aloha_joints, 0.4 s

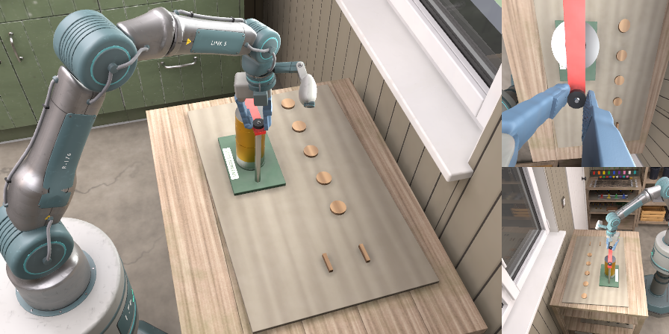R joints -37 28 90 -3 58 134, 510 350 254, 8 0 -100, 99 -9 8, 27. Torso joints 200. Base. Camera 439 -571 1182, 3 64 -77, 100 -4 0
[-0.650, 0.489, 1.575, -0.053, 1.010, 2.334, 0.30, 0.200, 0.000, 0.000, 0.000]

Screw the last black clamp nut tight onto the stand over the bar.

[-0.651, 0.488, 1.578, -0.057, 1.004, 2.418, 0.16, 0.200, 0.000, 0.000, 0.000]
